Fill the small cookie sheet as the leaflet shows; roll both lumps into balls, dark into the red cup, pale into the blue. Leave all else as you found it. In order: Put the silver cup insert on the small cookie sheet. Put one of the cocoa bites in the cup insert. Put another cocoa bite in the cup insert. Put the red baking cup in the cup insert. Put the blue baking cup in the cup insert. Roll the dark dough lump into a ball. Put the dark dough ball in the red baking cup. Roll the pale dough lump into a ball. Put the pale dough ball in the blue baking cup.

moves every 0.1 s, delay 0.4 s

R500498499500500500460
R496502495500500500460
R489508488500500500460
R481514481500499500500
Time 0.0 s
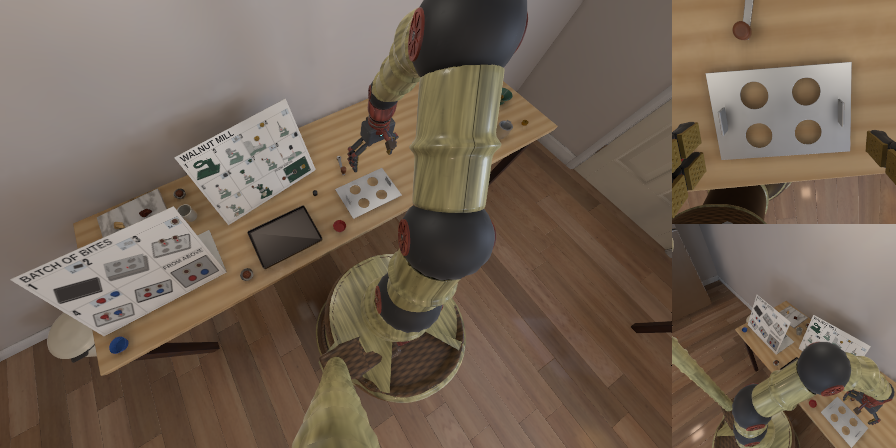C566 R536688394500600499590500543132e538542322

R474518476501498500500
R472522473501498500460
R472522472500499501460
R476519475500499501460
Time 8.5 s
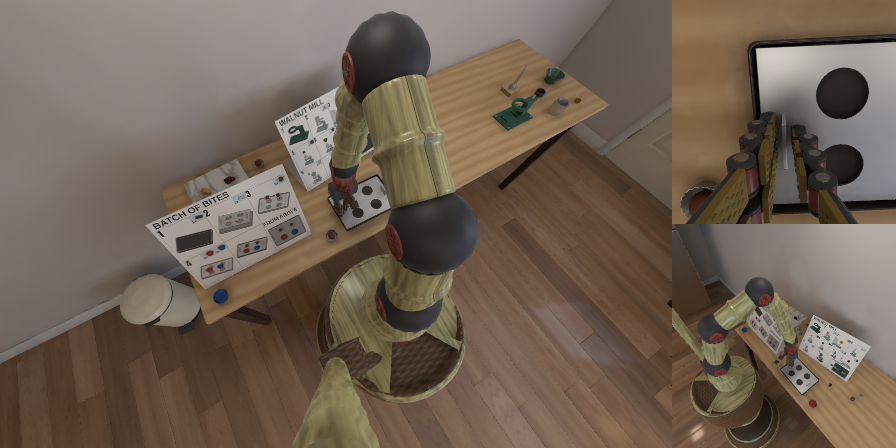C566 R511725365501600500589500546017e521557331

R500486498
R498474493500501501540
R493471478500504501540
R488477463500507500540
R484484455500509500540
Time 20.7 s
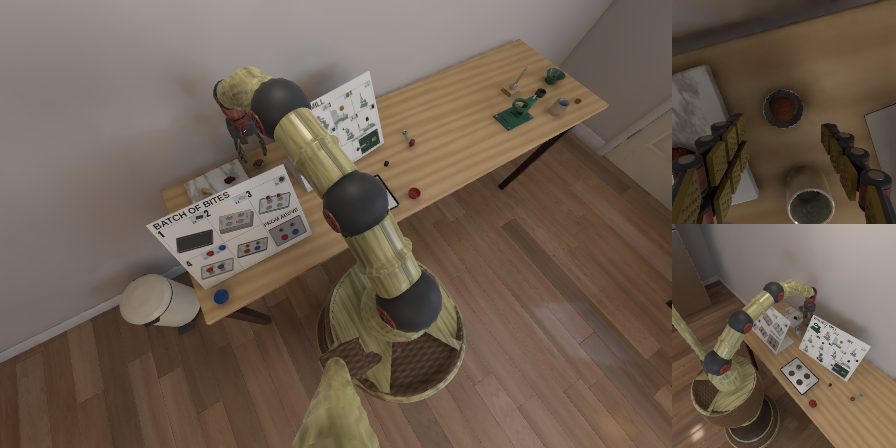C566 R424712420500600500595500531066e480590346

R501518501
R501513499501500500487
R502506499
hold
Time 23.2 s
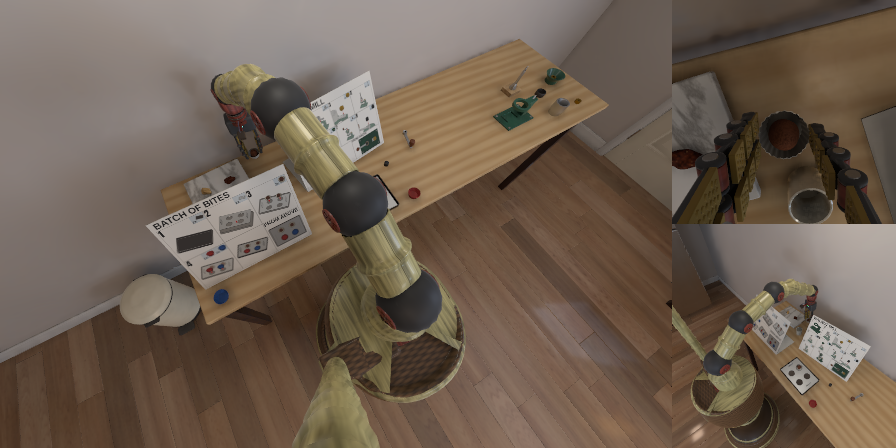C566 R423708422500600500595500531044e480590347

R509459482
R512451477500499500500
R515449476499498499500
R519451476499498499500
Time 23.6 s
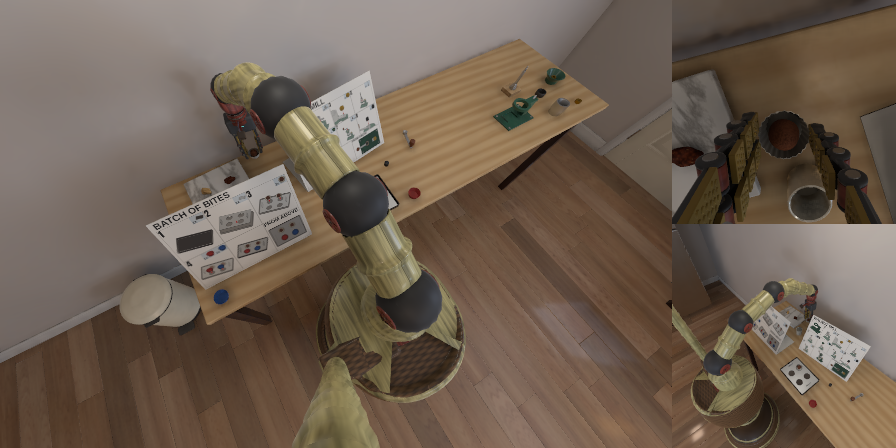C566 R424707421500600500595500531044e481587345

R526456476499498500500
R534461475499498500500
R542469476
R547477478499498499500
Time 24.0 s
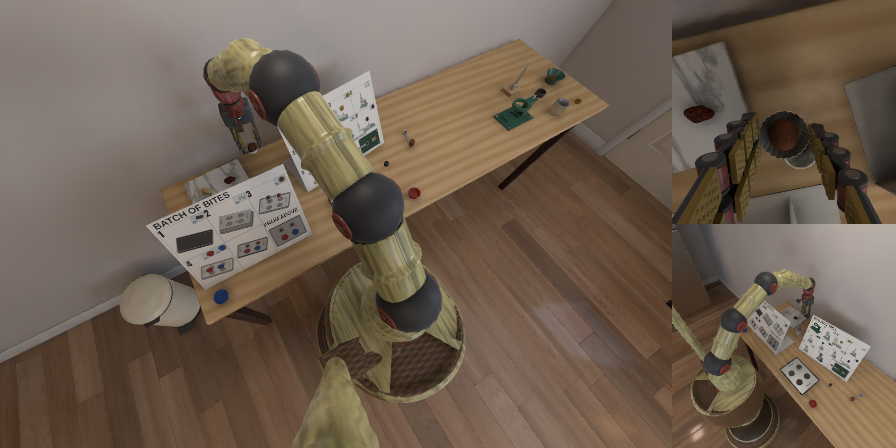C566 R428688413500600501594500533044e487570337

R552488481
R554496483499498499500
R556503485
R556507487499498499500
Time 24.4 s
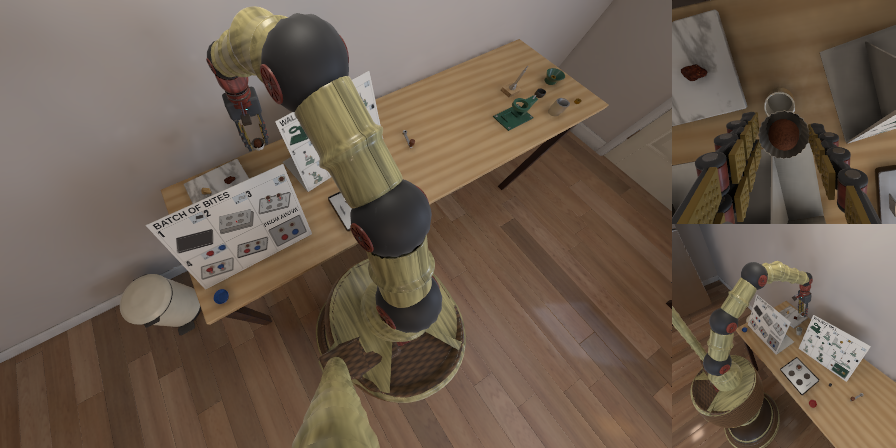C566 R441672403499600501594501535044e498553326

R555513489
R553517491500498499500
R552521493500498499500
R551523495500498499500
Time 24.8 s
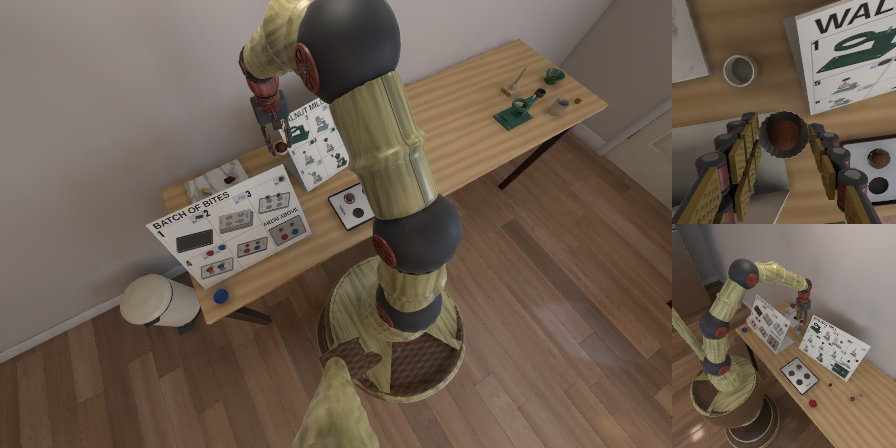C566 R460669396499600501593501538044e510544318

R550527496
R549529497500499499500
R548530497500498499500
R547531498
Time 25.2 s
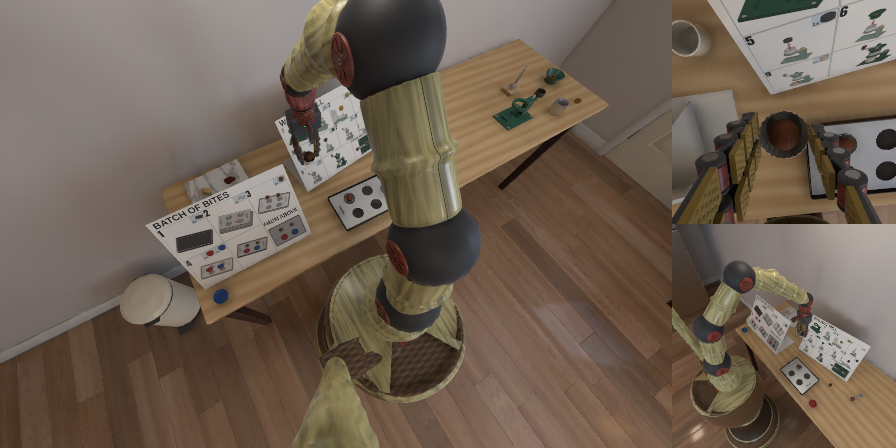C566 R484677392499600500592501540044e519541316

R547531498501498499500
R547531498501498499500
R546531498500498499500
R544530497500498499500
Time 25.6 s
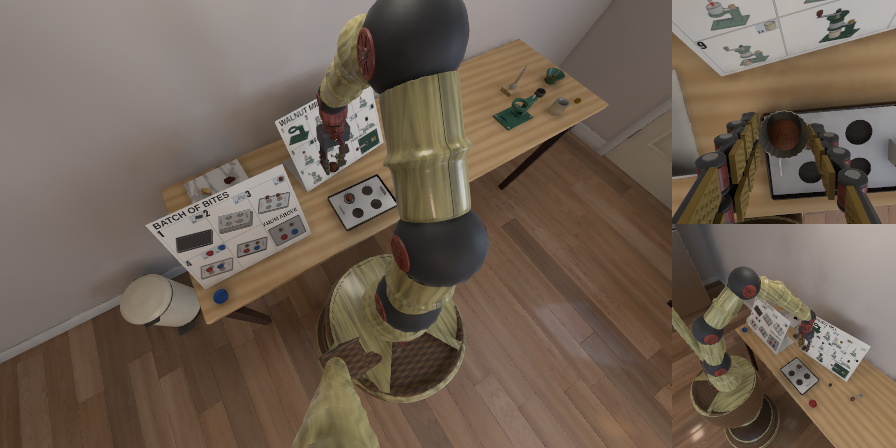C566 R505690390499600500591501542044e525544320

R537525499
R529519499501499499500
R516509499
hold
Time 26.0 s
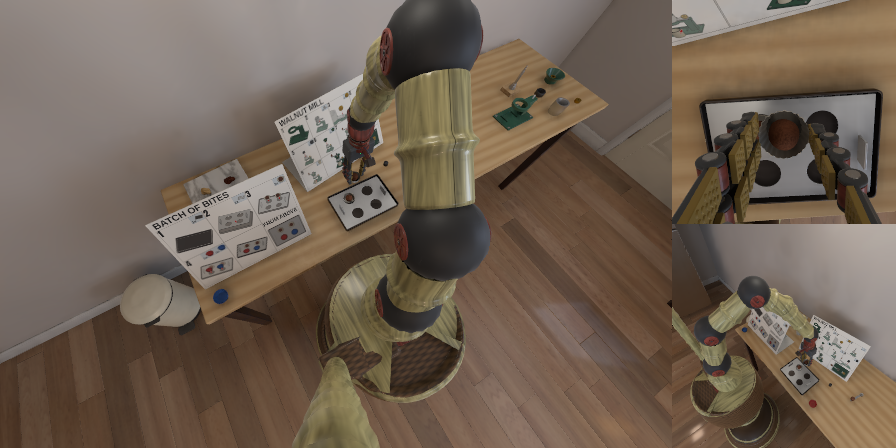C566 R525704389499600499589501545044e533549328

hold
hold
hold
hold
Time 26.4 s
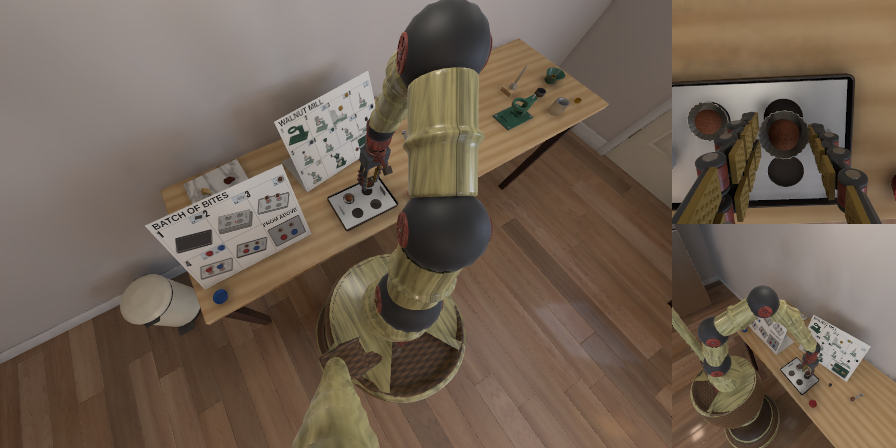C566 R537713388499600500589501546044e538554332

hold
R499498499
hold
hold
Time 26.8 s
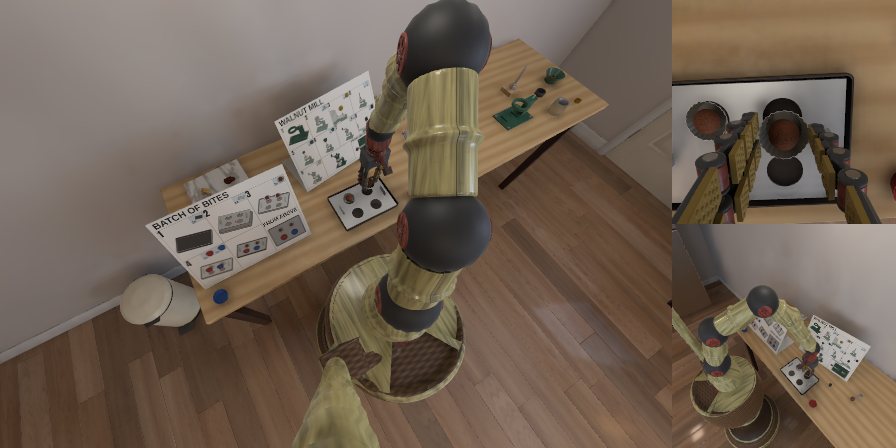C566 R537713388500600500589500546044e538554332

hold
R499507499
R499515499
R499519499
R499516500
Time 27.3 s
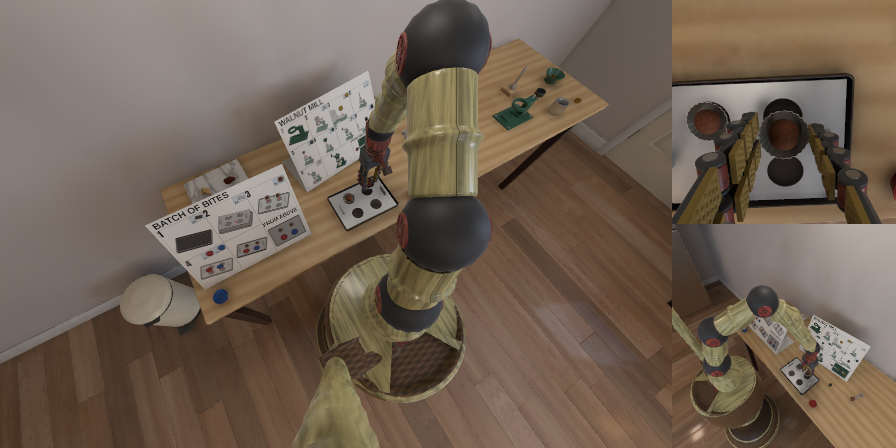C566 R537712388500600500589500546044e538554332

R499512499
R500508499500500501512
R500507498
R500507499
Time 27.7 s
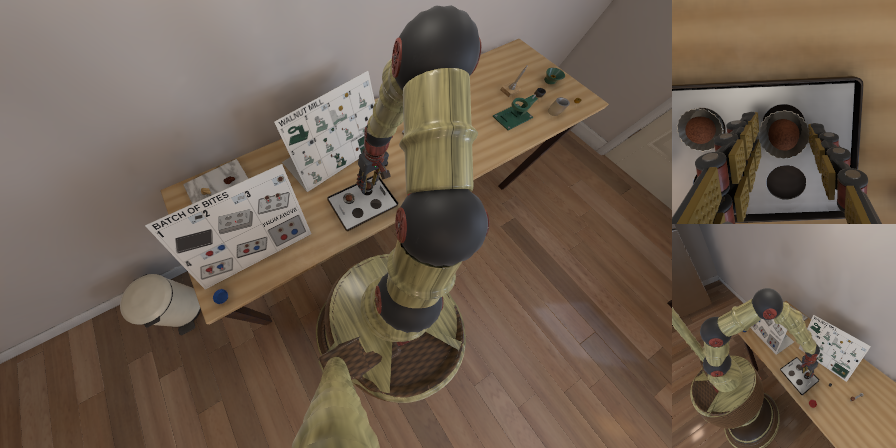C566 R536719388500600500589500546044e538557336

hold
R500500499
hold
hold
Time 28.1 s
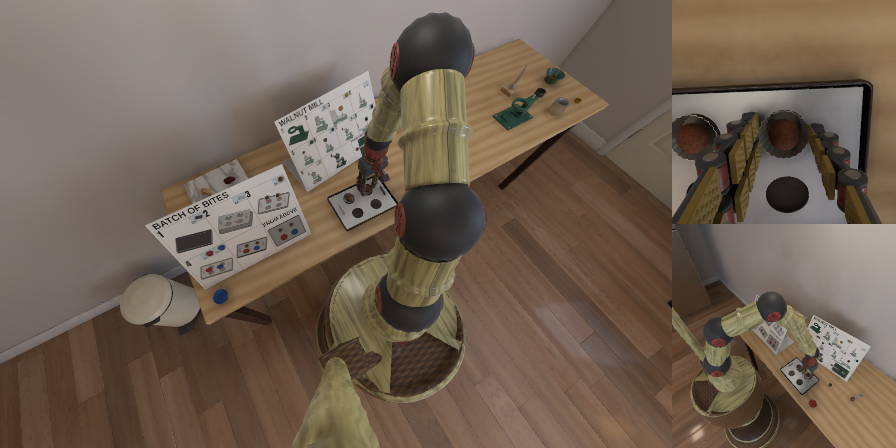C566 R536724389499600499589501546044e538561339

hold
hold
R501486498
R504475498500500499514
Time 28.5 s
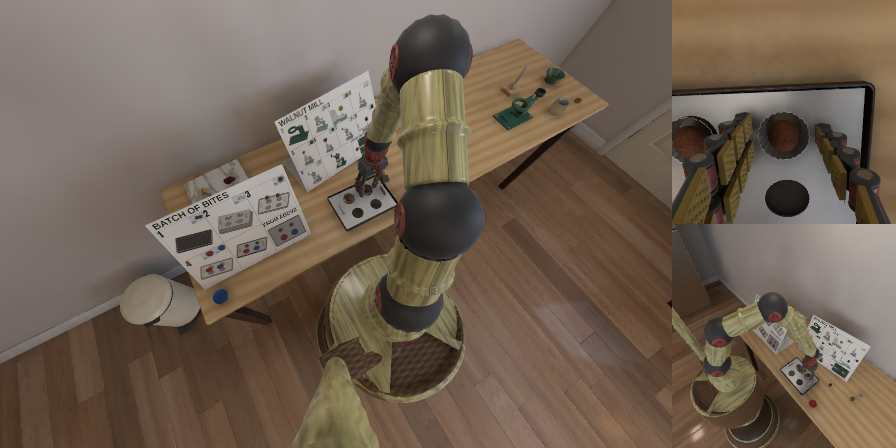C566 R536725389499600500589501546056e538562340

R517469498
R532473497500500500500
R543482498
R548491497
R550497497
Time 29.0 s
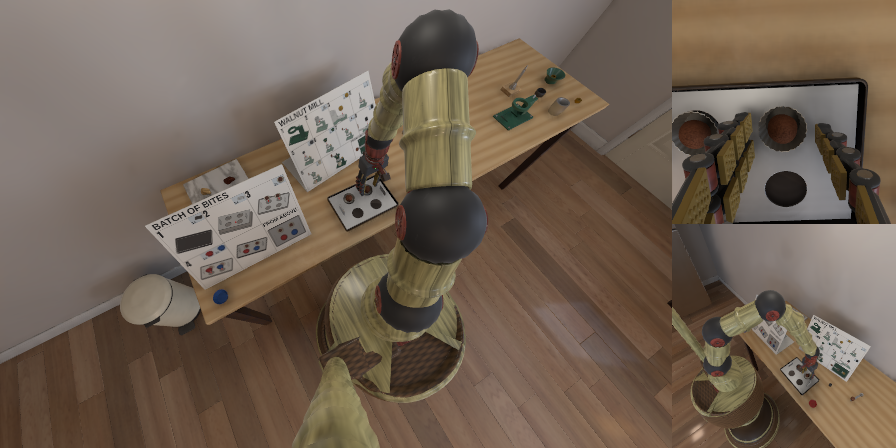C566 R537720388500600500589500546056e538558336

R550498497
R549499496
R547498496
R539498497
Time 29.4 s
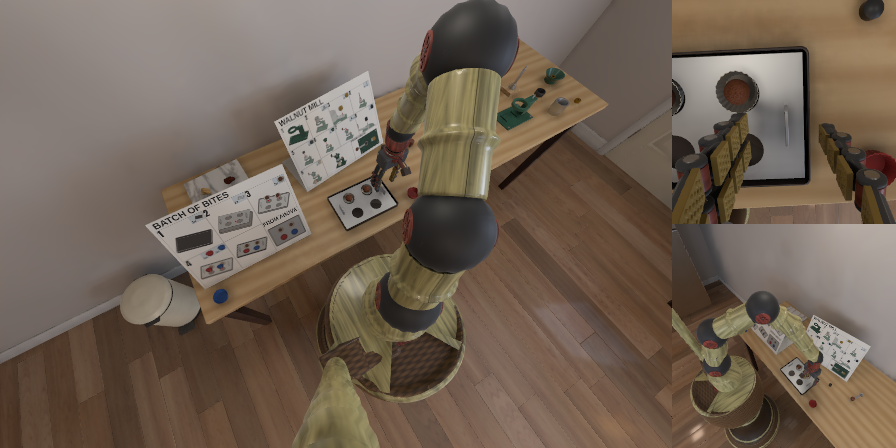C566 R553712388499600500589501546066e547554332

R529498498
R515499499
R505499499
hold
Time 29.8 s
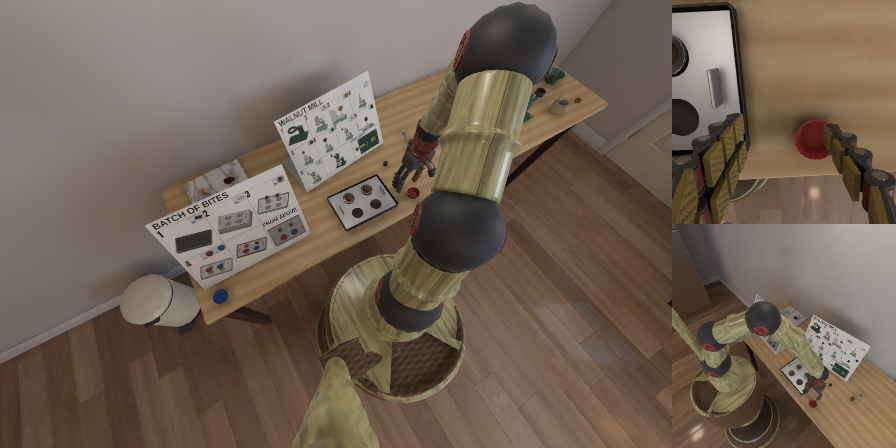C566 R574712386498600500589501546070e558555331

hold
R500509497500500499496
R500519495
R500525496
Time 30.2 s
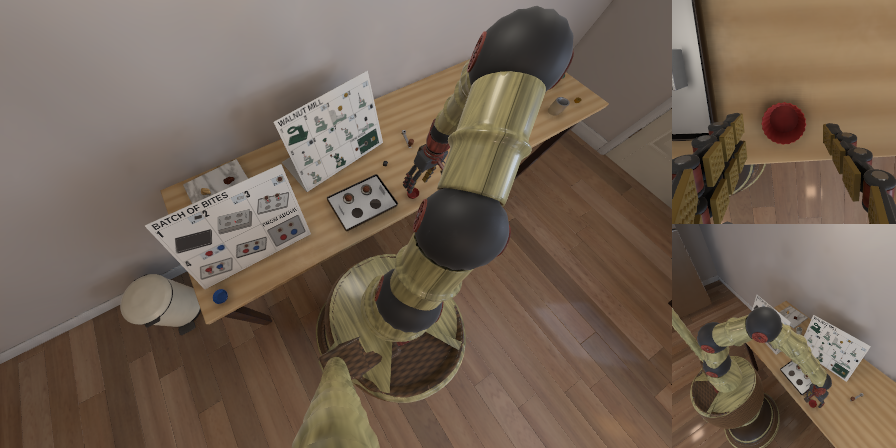C566 R582712386499600500589501546070e562555331

R500522498501500500500
R499519497501500500491
R499513497
R500506498
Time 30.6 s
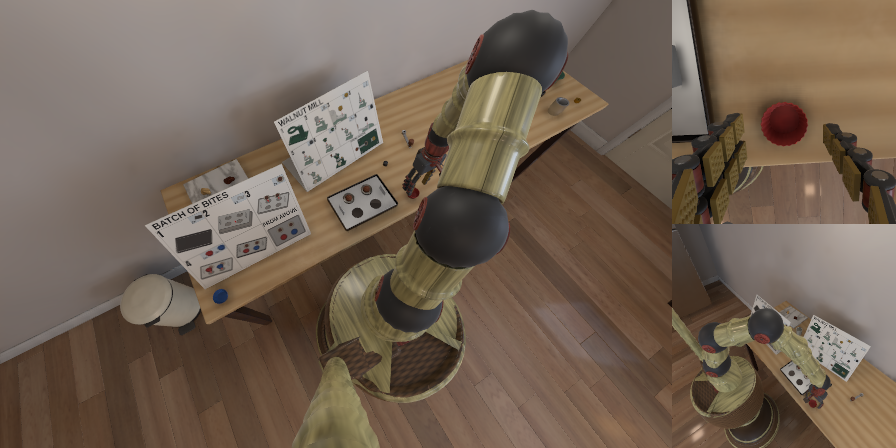C566 R582716385500600499589500546069e563558333

R500500499
hold
R499498499500500500490
hold
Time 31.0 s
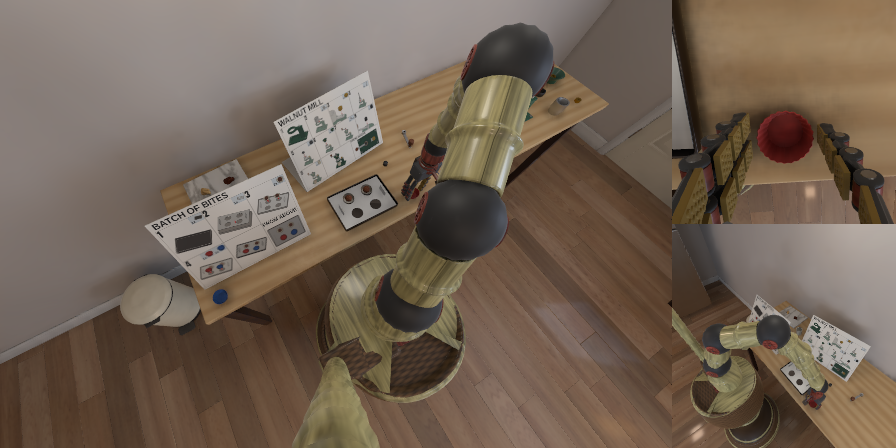C566 R582725384500600500589500546057e565563337

hold
hold
R500498499
R500494499
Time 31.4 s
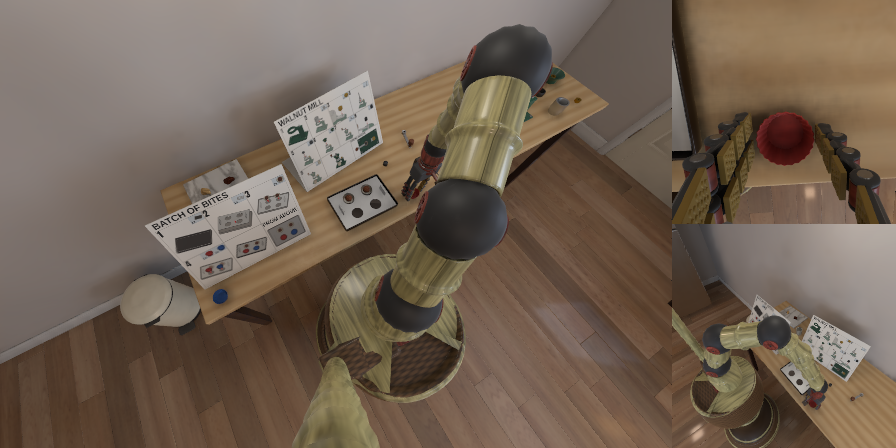C566 R582726384500600500589500546053e565564337

R500490499
R500482498
R499475498
R499471499
R500471499
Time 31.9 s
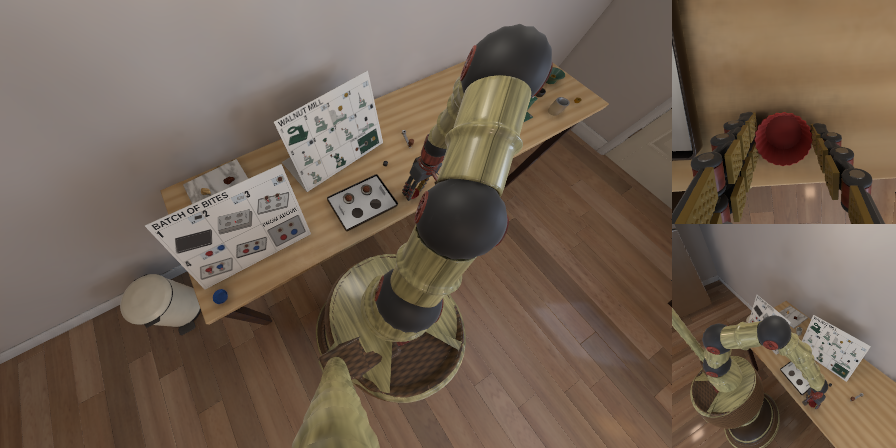C566 R582726385500600500589500546048e565563337

R500476499
R500482499
R500490499
hold
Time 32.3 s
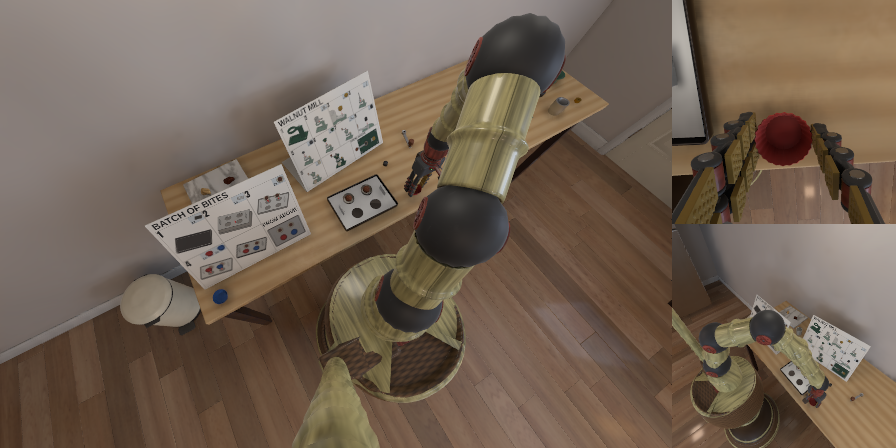C566 R582716385500600500589500546048e563557332

hold
R499498499
hold
hold
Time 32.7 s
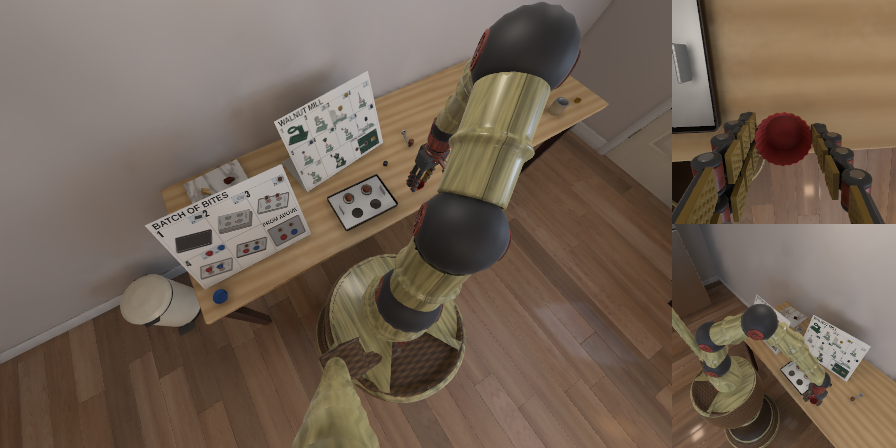C566 R582709385500600500589500546048e561553328

Re501497505
R499498498
R499498498
hold
hold
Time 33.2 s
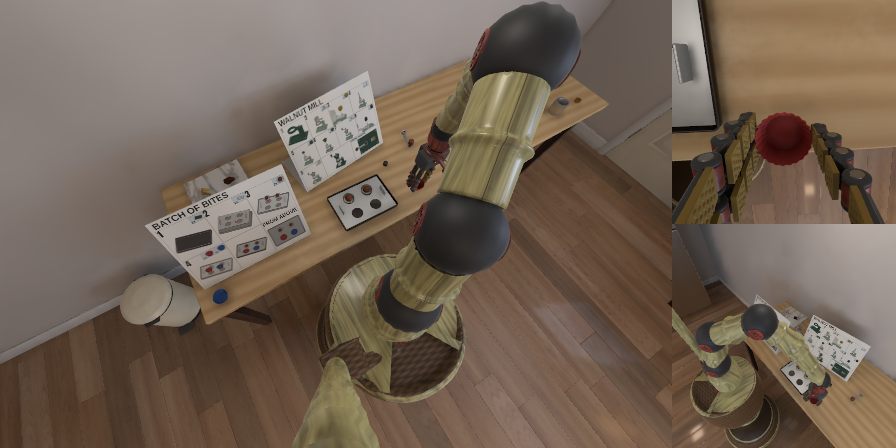C566 R582709385500600500589500546048e561553328

hold
R487499494
R472500489
R459501483
R452502480
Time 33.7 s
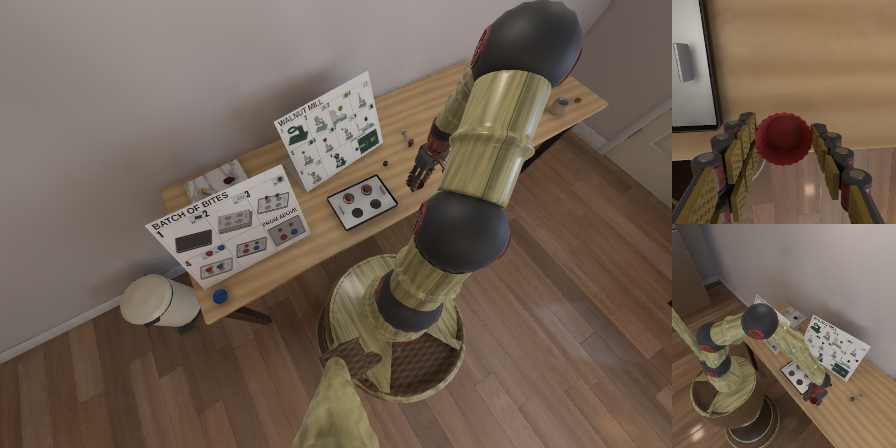C566 R582709384500600500589500546048e561552328

R449502479
R449502480
R449502479e474495498
R448502479
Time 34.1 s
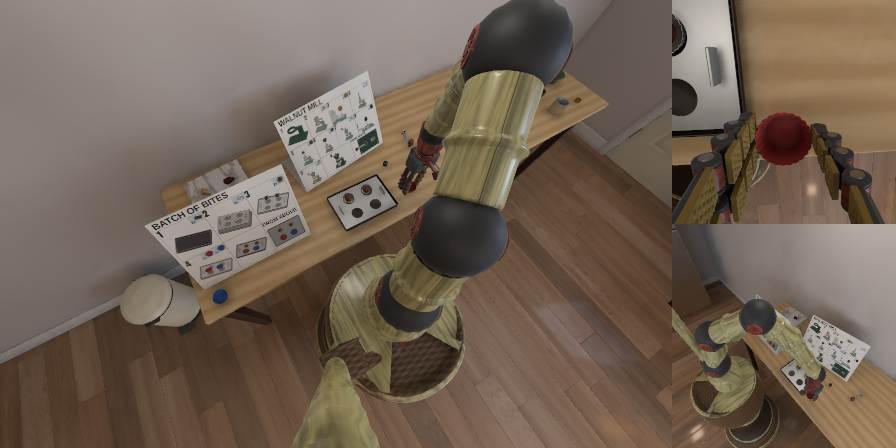C566 R571709381500600500589500546048e556551327

R448502480
R450503479
R458501482
R469501487
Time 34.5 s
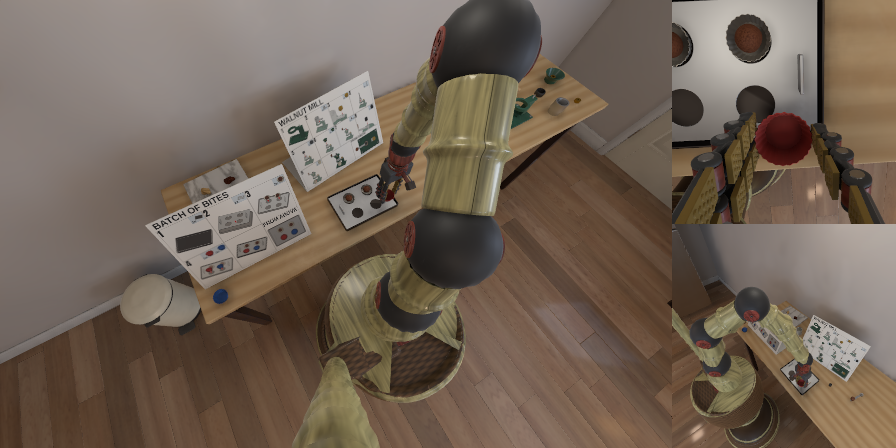C566 R550711373501600500589499546048e545548324

R483500493
hold
hold
hold
